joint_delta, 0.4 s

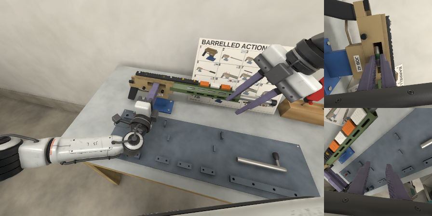R joints 76 78 -62 123 102 -82 -67, 396 -264 1023, 16 34 -93, -90 -33 -28, 38. L joints 55 24 -98 101 -43 -65 14, 574 -26 951, 94 -34 0, 0 -1 100, 11. Torso joints 379. Base. Head -6 51. Camera 146 -8 1343, 63 -7 -78, -10 -99 0

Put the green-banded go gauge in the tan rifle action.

R500500500500500500500501 L500498501499501499500533 B500500500
